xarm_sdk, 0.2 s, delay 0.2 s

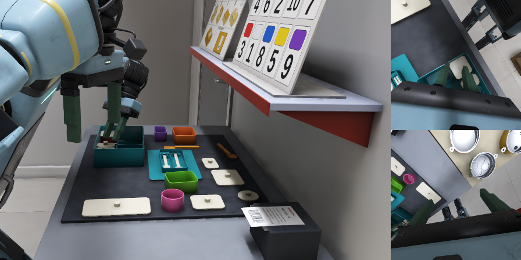R 311 -332 1140, -1 0 -100, -45 -90 1, 110. L 306 158 954, -33 -39 -86, -74 67 -2, 30. Base. Camera 375 -954 1330, 16 94 -30, 99 -15 5
right.set_servo_cartesian([310.5, -332.1, 1139.7, 179.6, 0.3, -26.5])
right.set_gripper_position(850)
left.set_servo_cartesian([306.1, 158.0, 954.5, -178.6, -30.5, -133.1])
left.set_gripper_position(233)
base.move(0.0, 0.0, 0.0)

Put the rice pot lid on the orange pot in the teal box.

right.set_servo_cartesian([311.0, -332.1, 1139.5, 179.6, 0.3, -26.5])
left.set_servo_cartesian([405.9, 125.0, 959.8, -178.7, -30.5, -115.6])
left.set_gripper_position(264)
base.move(0.2, 0.0, 0.0)
